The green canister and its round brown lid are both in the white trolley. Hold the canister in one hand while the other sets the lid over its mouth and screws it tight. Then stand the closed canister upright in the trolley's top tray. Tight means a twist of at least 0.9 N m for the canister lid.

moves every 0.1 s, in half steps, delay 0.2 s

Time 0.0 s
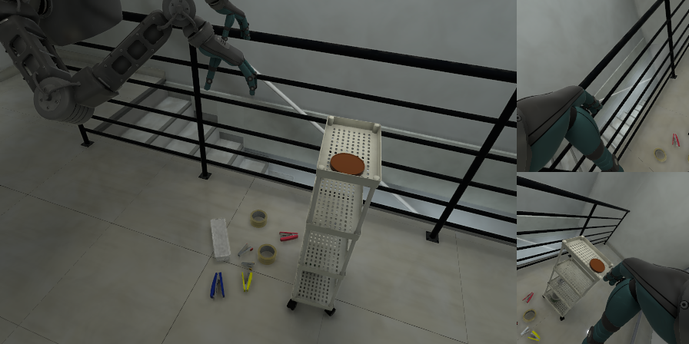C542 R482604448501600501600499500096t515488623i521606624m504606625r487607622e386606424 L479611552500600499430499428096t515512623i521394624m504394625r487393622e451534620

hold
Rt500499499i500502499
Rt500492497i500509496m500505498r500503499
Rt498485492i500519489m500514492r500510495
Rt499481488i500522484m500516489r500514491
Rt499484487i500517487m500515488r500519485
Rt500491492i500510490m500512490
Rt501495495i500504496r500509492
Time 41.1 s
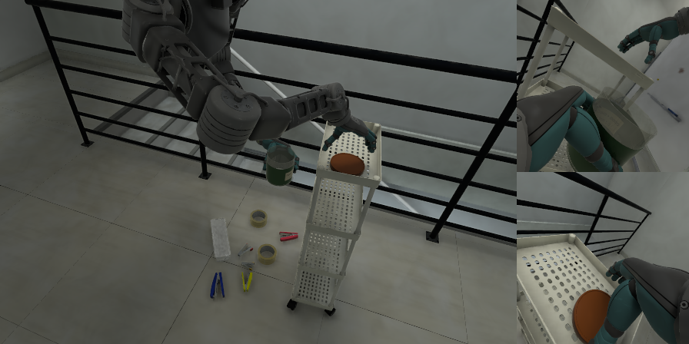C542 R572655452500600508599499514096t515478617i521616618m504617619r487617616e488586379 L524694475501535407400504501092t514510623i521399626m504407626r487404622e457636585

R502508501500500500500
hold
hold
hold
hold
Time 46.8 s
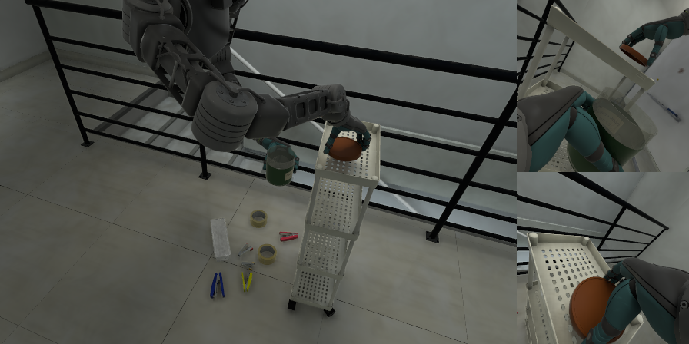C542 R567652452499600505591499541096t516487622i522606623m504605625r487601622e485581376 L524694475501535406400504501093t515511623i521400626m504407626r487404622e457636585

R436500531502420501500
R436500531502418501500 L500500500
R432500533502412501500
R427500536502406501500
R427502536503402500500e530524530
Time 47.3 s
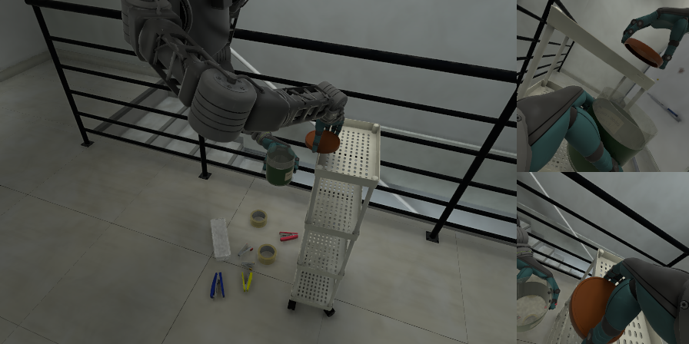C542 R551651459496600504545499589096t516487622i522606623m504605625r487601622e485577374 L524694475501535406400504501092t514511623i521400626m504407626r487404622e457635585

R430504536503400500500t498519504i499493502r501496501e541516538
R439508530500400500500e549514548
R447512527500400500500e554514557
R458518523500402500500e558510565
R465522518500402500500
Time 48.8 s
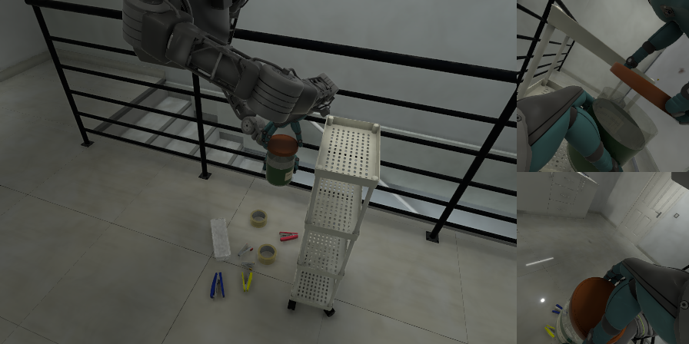C542 R524668473497600495400497494096t515486622i521605623m504605625r488600622e510588410 L524694475501535406400504501092t514511623i521400626m504407626r487404622e458636585

R500500500
hold
hold
R501508498498500496500
R501514496
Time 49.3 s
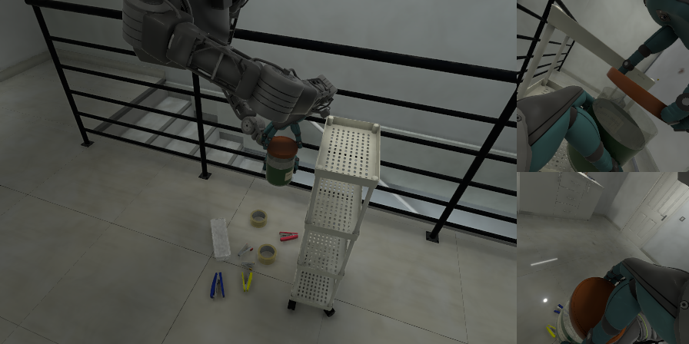C542 R524669473497600495400497491096t516487623i521606624m504605625r487600622e510589411 L524694475501535406400504501092t514511623i521400626m504407626r487404622e458636585

R501518496497500495500
R501518496
R501512498497500497500
hold
Rt498519503
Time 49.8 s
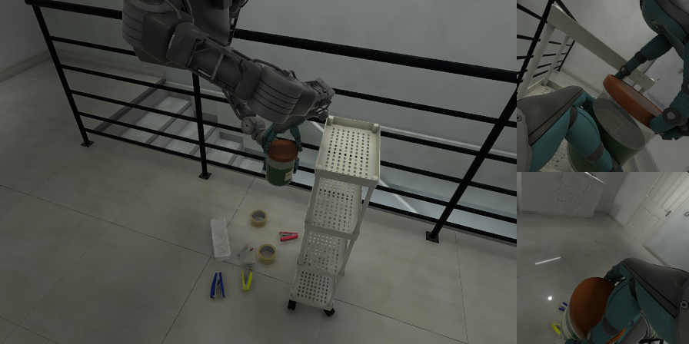C542 R524673472501600493400500491096t516487623i521606624m504605625r487600622e510590411 L524694475501535406400504501092t514511623i521400626m504407626r487404622e458636585

R500500497
hold
R498502499
R497504500
R497508500502500501500
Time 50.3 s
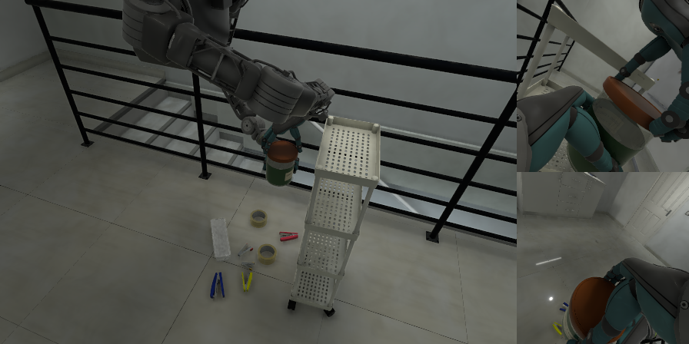C542 R524673472501600492400500491096t516487623i521606623m503605625r487601622e510590412 L524694475501535406400504501092t514511623i521400626m504407626r487404622e458636585

R497510500
R500512500
R500510500
R500510500 Lt502455503
R500510500
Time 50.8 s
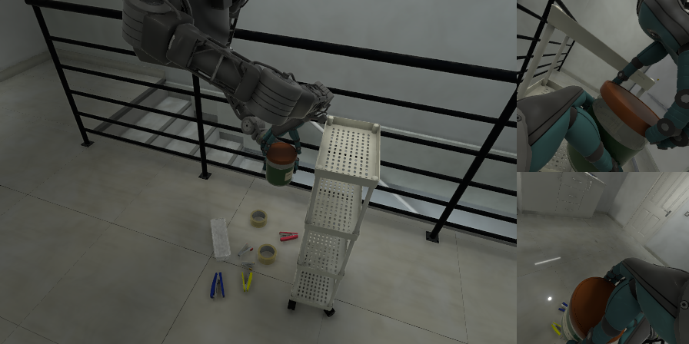C542 R524676472500600493400500491096t516488623i521606623m503605625r487601622e509591412 L524694475501535406400504501092t514511623i521400626m504407626r487404622e458636585

R500512500t497517503i500493501
R500512500
R500512500
R500498500 L500498500500500500500
L500498500
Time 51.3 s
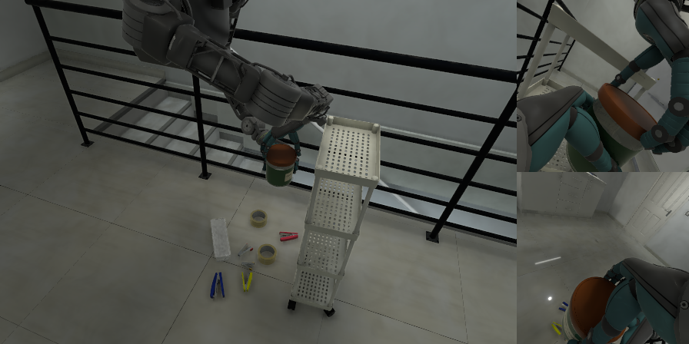C542 R524678472500600493400500491096t516488623i521606623m503606625r487601622e509592413 L524694475501535406400503501093t512511623i520400626m504407626r487404622e458636585

Lt505455503
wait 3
R501500498t499510502i499496501m501493501r501497501
Rt500502500i500499500m500499500r500499500
Rt500498500i500502499m500502500r500502500
Rt500496499i500504498m500503499r500504500
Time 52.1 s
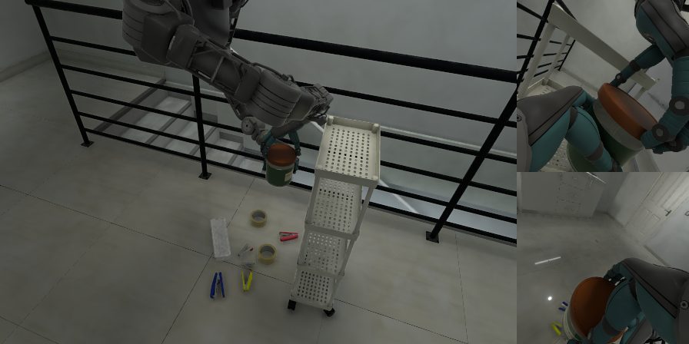C542 R524677472500600493400500491096t515487623i521606623m504606625r488601622e509592412 L524694475501535406400503501093t514511623i520400626m504407626r487404622e458636585

Rt500494498i500509495m500507497r500511497
Rt498489493i500515490m500511493r500512494
Rt498492495i500510494m500508495r500510494
Ri500502499r500506496
Rt501500499i500496504
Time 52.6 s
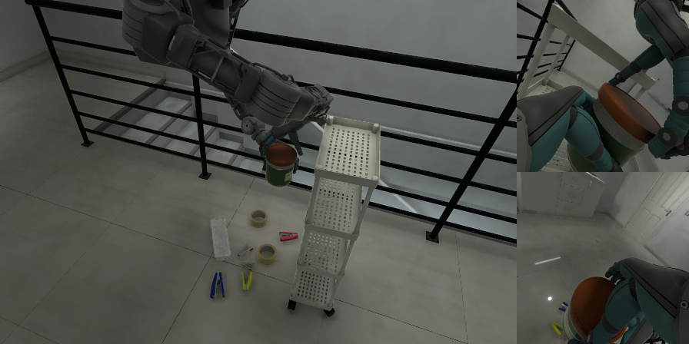C542 R524677472500600493400500491096t515479619i521616617m503614621r487612619e509592412 L524694475501535406400503501093t514511623i521400626m504407626r487404622e458636585

Rt502501499m501500500
R500502500502500501500t501501500
R500506500503500505500
R501510498505500507500
hold
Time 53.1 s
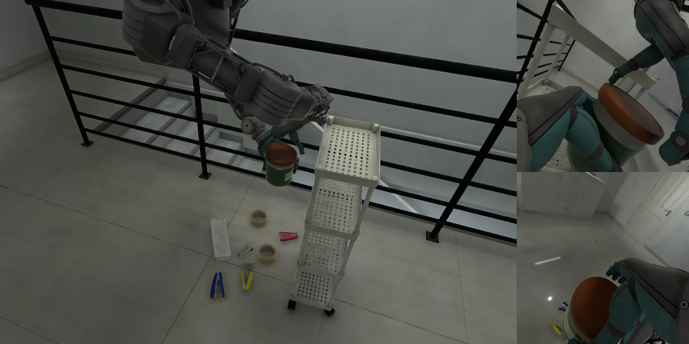C542 R524677472500600493400500491096t515476616i521617618m504618618r487618615e509592412 L524694475501535406400503501093t514511623i521400626m504407626r487404622e458636585

hold
hold
Rt500507504i500490506m500491506r500491506
Rt500512507i500487507m500488507r500488507
Ri500486506m500488506r500488505 Lt505455503m499511500
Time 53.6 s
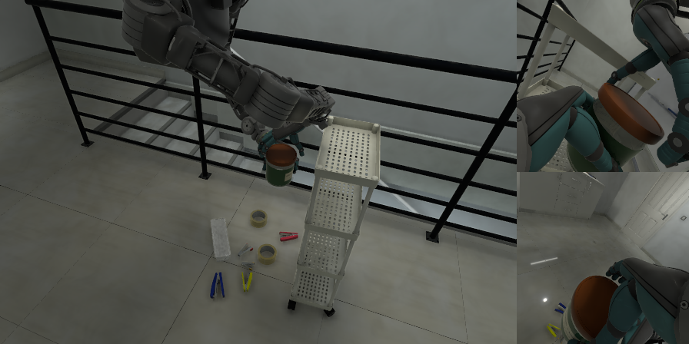C542 R524679472497600495400497491096t515477617i521616618m504617619r487617615e509594413 L524694475501535406400503501093t514511623i521400626m504407626r487404622e458636585

Rt501508503i500497501m500487502r500488502
Rt501514504i499492503m500498500r500496500
Rt501534505i499482504m500494500
Rt501551502i499471505m500488501r500499501
Rt501550501i499469505m500486501r500494501
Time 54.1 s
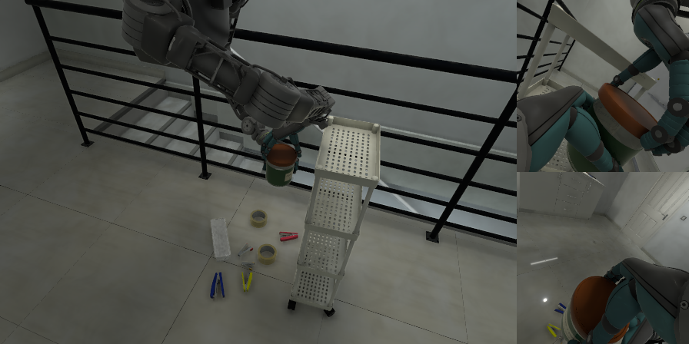C542 R524678472497600495400497491096t515486622i522608623m504606625r487602621e509594413 L524694475500535406400503501093t515511623i520400626m503407626r487404622e458636585

R497502500500506500500i498469505m501484501r501490502
R497502500500518500500r501491501 Lt503455503
R497502500500534500500t500548500
R497502500502552501500m501485501
R494502501502568501500r501494501e470510448
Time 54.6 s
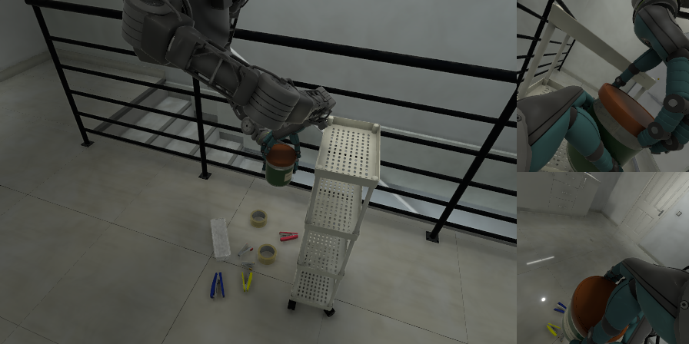C542 R524678472497600495400497499096t515488623i522607623m504607625r487602622e508594412 L524694475500535406400503501093t515512623i520401626m503407626r487404622e458636585

R494502501500584500500
R494502501500592500500
R495502503503596500500e443508425
R495502503503594500500
R495502503501594498500
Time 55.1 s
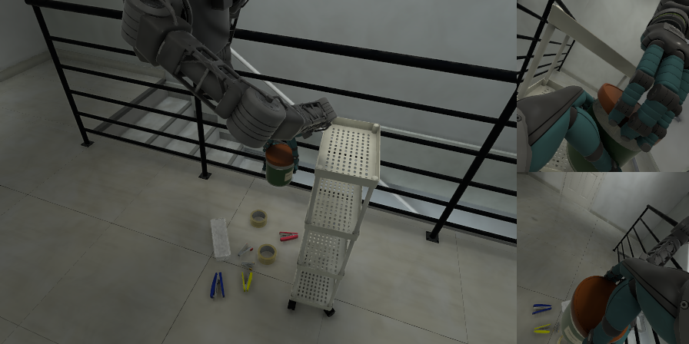C542 R523679472495600498420498560096t515489623i522607624m504606625r487602622e500597398 L524694475501535406400504501093t512511623i521401626m503407626r487404622e458636585

R495502506500596500500e437500438
R495502506501596498500e445490445
R495502506501592498500e450490454
R497502507501586498500e438516465
R498502509503582500500e420550478
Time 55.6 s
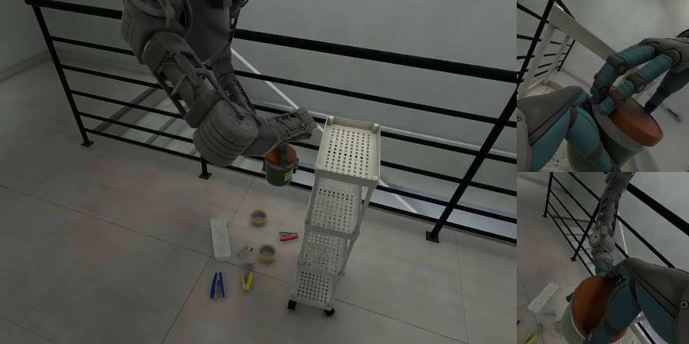C542 R522679473496600501491498600096t514488623i522607624m504606625r487602622e485596382 L524694475501535406400504501093t512511623i520401626m503407626r487404622e458636585

R497502510503580500500e412568491 Lt507456503
R498502509501578498500e415570503
R501502508500582497500e419574517
R504502508500588497500
R504500508501594496500t504548501i498471505r501493501 Lt508456503
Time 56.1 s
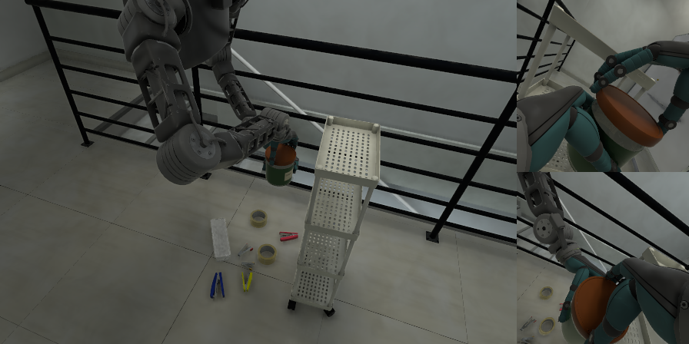C542 R522679474498600504558498582096t512488622i522606624m504606625r487602622e467606377 L524694475501535406400504501092t512511623i520401626m503407626r487404622e458636585

R505500507501596496500
R506500505501596496500e450580578
R506502505500596497500e466574589
R507502503498596496500e478568600
R507502503497598497500e486562610
